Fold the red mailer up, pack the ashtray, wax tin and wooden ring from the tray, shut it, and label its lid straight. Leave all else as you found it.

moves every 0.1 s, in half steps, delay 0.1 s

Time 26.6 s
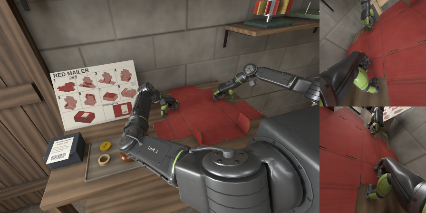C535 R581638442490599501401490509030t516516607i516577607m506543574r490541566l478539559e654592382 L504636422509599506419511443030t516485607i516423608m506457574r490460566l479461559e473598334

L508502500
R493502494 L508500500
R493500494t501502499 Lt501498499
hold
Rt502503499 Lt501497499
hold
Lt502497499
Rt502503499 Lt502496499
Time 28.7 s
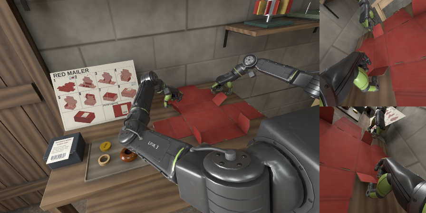C535 R575624440489599501401489508024t517521605i516577607m506543574r490541566l478539559e651587384 L510622424508599506419511443024t517479605i516423608m506457574r490460566l479461559e474592338

R461504485t503497501 L539506509t501502500
R462510486t502496501 L537510508500500500500t501504501
R464516486t501498501i500497500 L535516508t500502502i500503500
R470518488t500499502m500500499 L532518505t499501502m500500499
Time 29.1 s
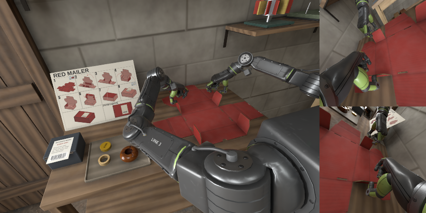C535 R567621438489599501401489508023t517522604i516577607m506543574r490541566l478539559e647586386 L518619425508599507419511443023t517478604i516423608m506457574r490460566l479461559e478592341

R473518486t500503501i501493498m500500497r500500497l501500498e491502502 L528520504t499497501i501507498m500500497r500500497l500500498
R474502491t500511498i502489496 L528510504t500490498i502512496
R475496485t501514497i502488496m500500497l501500497 L529498500t501487497i502512496m500500497l501500497
R478506483t501514496i502489496m500500497r500500497l501500497 L528504497t502486496i502511496m500500497r500500497l501499497
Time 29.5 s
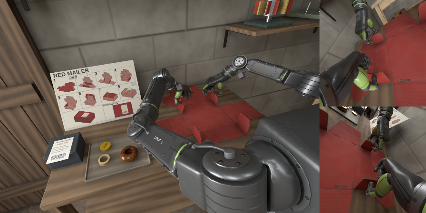C535 R561624437489599500401489508014t517526605i518568605m506543572r491541563l479539558e645587386 L524622427508599506419510443014t517474605i518433605m506457572r490460564l479461558e480593342

R480514488t501507498i501495499m500500497 L523512498t501493498i501504499m500500497
R483520493t501503500i501495501m500500497r499500497l500500498 L518520501t501494499i500505500m500500497r500500497l500500498
R485524494t501502501i500498502m500500497r499500497l500500498 L514524502t501498501i500502502m500500497r500500497l500500498
R491528493t501504500i500496500m500500497l500500498 L509528498t500496500i500504500m500500497l500500498e504508499
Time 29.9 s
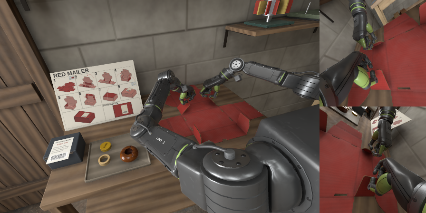C535 R557628434489599501401489508000t518537603i519559604m506543568r490540560l479540555e643589386 L529626427508599506419511443000t518462602i519441603m506457568r491460561l479460555e482596343

R494526492t500503500i500497500m500501498r500501498l500501499 L507528498t500498501i500503501m500499498r499499498l500499499
R493524494t499492504i499504504m500500506r500500507l500499506 L505526497t499509504i499495504m500500508r499500507l500501506
R495528496t499489505i499504504m500500504l500499506 L505528497t499512505i499495504m500501508
R497528497t499491504i499505504 L502526499t499509503i499495503m500502505
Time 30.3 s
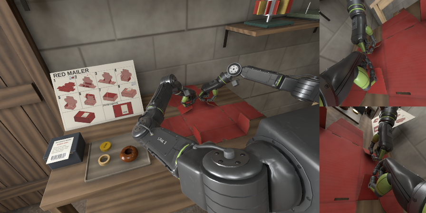C535 R555633433489599501401489508001t518536605i518561607m506543569r490540562l479539556e641592385 L531632427508599506419511443002t518464605i518439607m507457570r490460562l479461556e483598342

R497522497t500497501m500500502 L504522501t500502501m500500502r500500502
R497512497 L506512500m500499501
R499502498t500498500i500503499 L502500499t500502502i500498500
R510476501t500497501m500500502 L492476498t500503502i500498499
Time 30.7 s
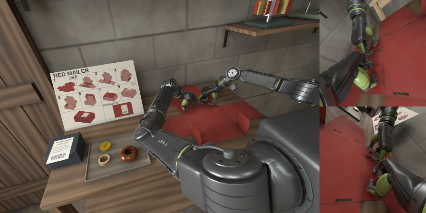C535 R555637433488599501401488508008t518531606i517564610m506543572r490540566l478539559e641593385 L531635428509599507419511442007t517469605i517436609m507457574r490460566l479461560e484599342

R524446504t499495501i499505498m500500502 L481450495t500505502i500496499
R529428500i499503499m500500502 L475434487i500497499
R528430487t499496500i499504499 L479438480t500504501i499496499
R524440471i500502500e535470499 L490444470t500502499i500498499
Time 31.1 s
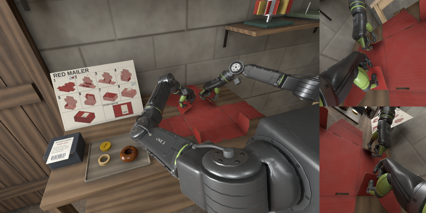C535 R560626434489599501401489508015t517526607i517569608m506543574r490540566l478539559e646588385 L527625426508599507419511443014t517473607i517432608m507457574r490460566l479461560e479594341

R522446458t500495500i500504500 L498448462t499504500i499497500
R521450448 L506452456t500503499i500498500
R523454440501498498500t500495500i500505500 L513456452t499506500i499496500
R528460427501494496500i499503500 L520462450
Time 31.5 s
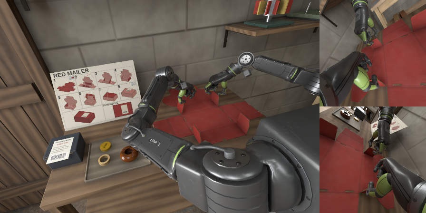C535 R564615425489599501401489508021t517521607i517573608m506543574r490540566l478539559e656583384 L527615418508599507419511443019t517477607i517429608m507457574r490460566l479461560e473592337

R535466410501490496500t499497500i499503500 L529468446497502503500t499504500i499495500e482486489
R542480402504484495500t499498500 L548480445494506507500t499503500
R547490399504480493500t500497500i500503500 L565490443493508509500t499505501i499495501
R547496399504480493500t500498500 L577502445493508511500
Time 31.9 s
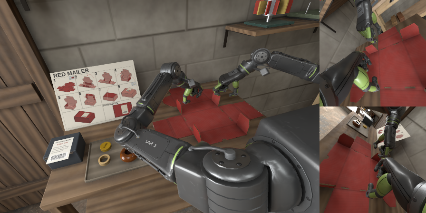C535 R572609406492600503400492499027t516518607i516576608m506543574r490540566l478539559e669581378 L535609406505600504417506445027t516482607i516424608m507457574r490460566l479461560e472590337

R545496398504480493500t500497501i500503501e552486471 L576506448493508511500t500503501
R545498396505480491500i499502501 L551504466494504507500t500501501
R542496406504482493500t499498501
R525496440502488494500 L499498498500500500500
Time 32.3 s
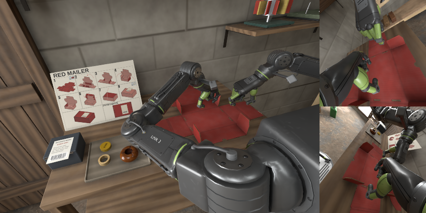C535 R583609384497600507401498485031t516515607i516579609m506543574r490540566l478539559e679579372 L548610398499600500415499448032t515486608i516421609m507457574r490460566l479461560e476590340

R506498477
R497500497498498499500
hold
hold
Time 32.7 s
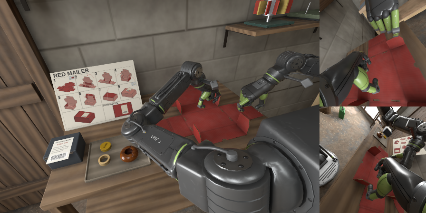C535 R585609379498600507402499481032t515514608i516580609m506543574r490540566l478539559e680579371 L547611398499600500415499448032t515486608i516421609m507457574r490460566l479461560e476590340

hold
Lt501502503i500497505
Lt503508511i499489513
Lt502517515i499479515
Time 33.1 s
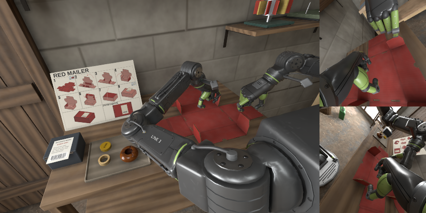C535 R585608379498600507402499481032t515514608i516580609m506543574r490540566l478539559e680579371 L547610398499600500415499448034t516487610i515419612m507457574r490460566l479461560e476590340

Lt499521512i500481510
Lt498518504i501486502
hold
Lt499505499
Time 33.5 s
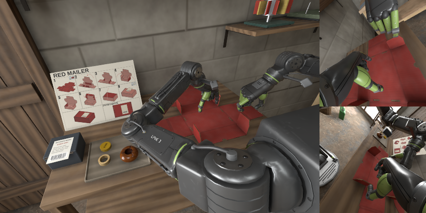C535 R585609379498600507402499481032t515514608i516580609m506543574r490540566l478539559e680579371 L547611398499600500415499448068t516509624i515396624m507457574r490460566l479461560e476590340

hold
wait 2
Rt501499504i499503506
Rt502492512i499511513
Rt501483515i499520514
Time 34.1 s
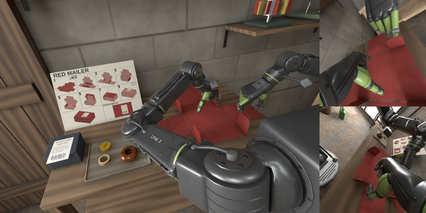C535 R585609379498600507402499481034t516513610i515582612m506543574r490540566l478539559e680579371 L547610398499600500415499448072t515513623i515394624m507457574r490460566l479461560e476590340

Rt500478511i501518509
Rt499483504i501514502
Rt500490500
Rt499495499
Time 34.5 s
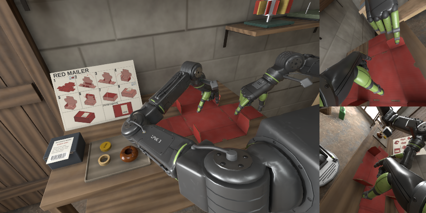C535 R585609379498600507402499481068t516491624i515604624m506543574r490540566l478539559e680579371 L547610398499600500415499448072t515513623i515394624m507457574r490460566l479461560e476590340

hold
Rt499499500
hold
hold
hold
